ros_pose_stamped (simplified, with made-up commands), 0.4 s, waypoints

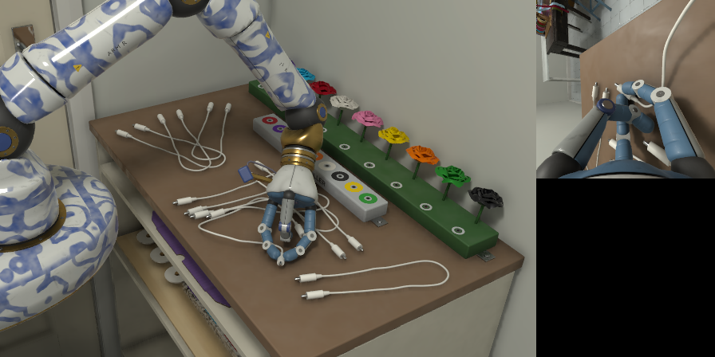R 430 -207 864, -52 -56 -64, 45 46 -77, 16, tips 0 28 102, 10 -3 144, -10 -1 143. Base. Camera -67 -922 1585, 45 70 -55, 85 -52 4
pose: {position: {x: 0.4296, y: -0.2074, z: 0.8645}, orientation: {x: -0.337, y: -0.840, z: 0.396, w: 0.152}}
gripper: {position: 0.0159}
thumb: {thumb_x: 0.0000, thumb_y: 0.0282, thumb_z: 0.1016}
index: {index_x: 0.0096, index_y: -0.0028, index_z: 0.1436}
middle: {middle_x: -0.0095, middle_y: -0.0009, middle_z: 0.1434}
base: {forward: 0.0000, left: 0.0000, turn_left: 0.000}

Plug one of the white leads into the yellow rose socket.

pose: {position: {x: 0.4300, y: -0.2072, z: 0.8700}, orientation: {x: -0.337, y: -0.842, z: 0.394, w: 0.151}}
gripper: {position: 0.0176}
thumb: {thumb_x: 0.0000, thumb_y: 0.0283, thumb_z: 0.1019}
index: {index_x: -0.0102, index_y: -0.0028, index_z: 0.1328}
middle: {middle_x: 0.0101, middle_y: -0.0037, middle_z: 0.1313}
base: {forward: -0.0001, left: 0.0001, turn_left: 0.000}
